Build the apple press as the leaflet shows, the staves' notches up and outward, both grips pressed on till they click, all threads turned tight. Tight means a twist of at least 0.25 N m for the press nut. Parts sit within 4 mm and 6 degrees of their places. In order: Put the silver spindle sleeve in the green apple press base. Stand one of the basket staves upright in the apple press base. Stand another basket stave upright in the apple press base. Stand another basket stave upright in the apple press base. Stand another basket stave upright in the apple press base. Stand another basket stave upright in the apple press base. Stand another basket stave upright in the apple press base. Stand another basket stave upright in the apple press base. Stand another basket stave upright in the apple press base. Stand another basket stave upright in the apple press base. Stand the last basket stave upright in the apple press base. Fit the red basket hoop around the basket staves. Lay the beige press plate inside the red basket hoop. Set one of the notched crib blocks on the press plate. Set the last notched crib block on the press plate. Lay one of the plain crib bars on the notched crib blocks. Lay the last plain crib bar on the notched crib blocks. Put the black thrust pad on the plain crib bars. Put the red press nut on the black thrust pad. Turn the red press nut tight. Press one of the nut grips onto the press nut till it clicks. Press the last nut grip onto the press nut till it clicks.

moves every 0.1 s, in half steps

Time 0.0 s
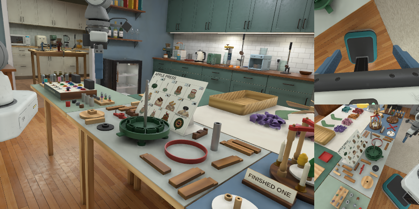C516 R459529417501600500529500404110e380420417

R500500500500500500460
R510504506502498498460
R526510511506496496460
R553520522510494494460
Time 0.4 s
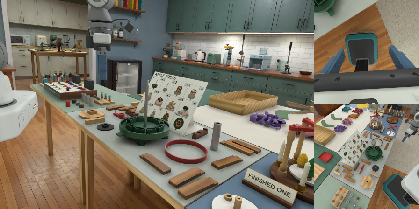C516 R463531419503600503531502405090e382421417

R579530531516492489460
R598538538517490485462
R608542540517490481500
R612544541517490479500
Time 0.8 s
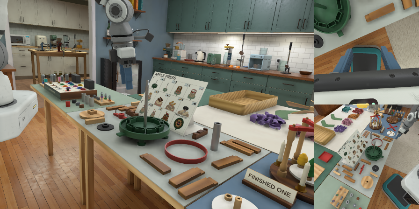C516 R484539427513598515539509408054e399425418

R612546541517492477500
R614548539515494477500
R614546539511494478500
R614546541509494476500
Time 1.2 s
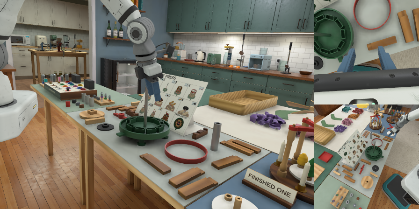C516 R508549435526593525545511412048e418434418

R612546541509494476500
R612546539509494474500
R614544539507496474500
R614542541505496474500
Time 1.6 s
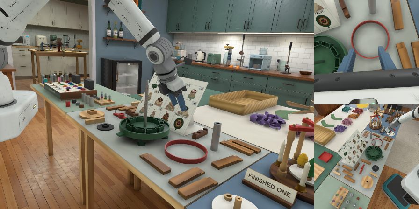C516 R532559444541586532550508414048e435447421

R614542543505496474500
R610544539503498476500
R606544538503500478500
R592544536503500482500
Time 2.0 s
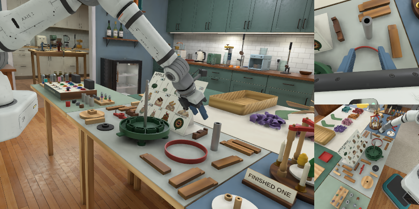C516 R555569452554577534552502415048e448464425

R573542531501500486500
R553536524
R535526519502500496500
R518516511
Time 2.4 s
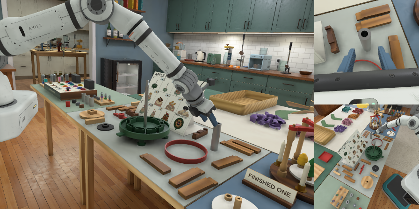C516 R565576457557574535553500415048e456477428

R506506504500500498500
hold
R500498500
hold
R506506504
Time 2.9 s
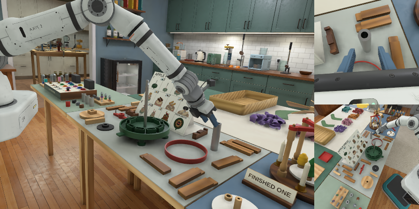C516 R565577457557574535553499415048e456479428

R514518509
R521530515502498500500
R523538519502498498500
R527538519
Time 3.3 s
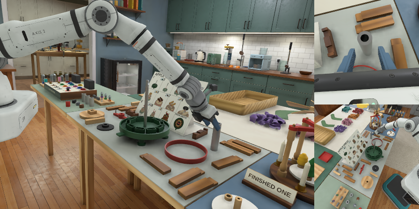C516 R569582460557574536553500415048e459486429

R529538519
R527534517
R521528515500500500473
R512516511
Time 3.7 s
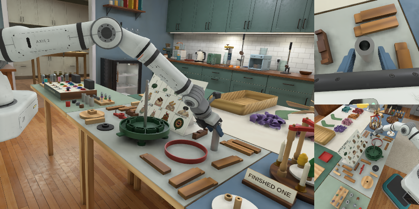C516 R575590464557574536553500415048e462498431

R506506504
hold
hold
hold
hold
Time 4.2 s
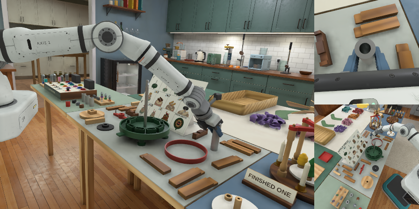C516 R575591464557573536553500415031e463500432

R500488500
R498472500
R494444502500498500500
R484422505500494500500
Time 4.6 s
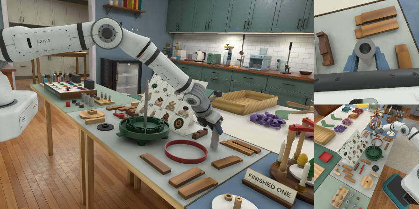C516 R575586465557574536554500416031e462495432

R465408513498484502500
R441402522496472506500
R423402529496464506500
R413406530496460504500
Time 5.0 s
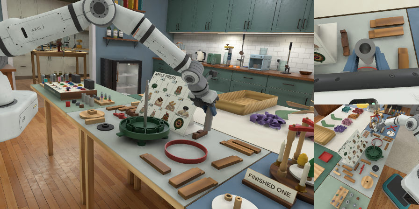C516 R564567469547577544568500427031e455477431

R411410530498458504500
R411408530500458504500
R411408528500456502500
R409408528502456500500
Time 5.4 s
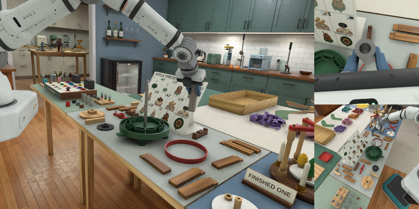C516 R545548475530578555587501451031e445460430

R409408528504456500500
R407410528504456498500
R403418530504458498500
R397424532504458498500
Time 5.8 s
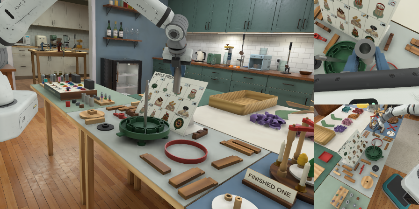C516 R525530481513577563598500480031e434447429

R393434534504458500500
R393444532504458500500
R401462530504462500500
R413478526504470500500
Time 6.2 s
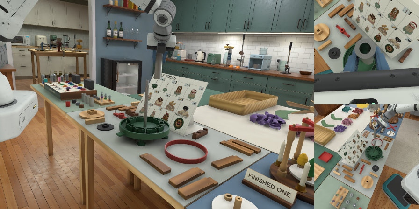C516 R503519488494575565600500509031e423438430

R437496517504478500500
R464510509504486500500
R486514505
R496508500
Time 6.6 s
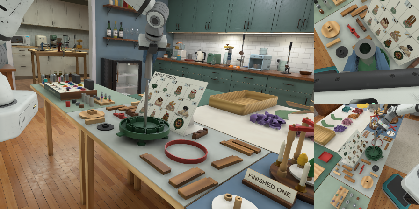C516 R495521490487574566598499520031e420437431

hold
hold
hold
R498498500
R496498502
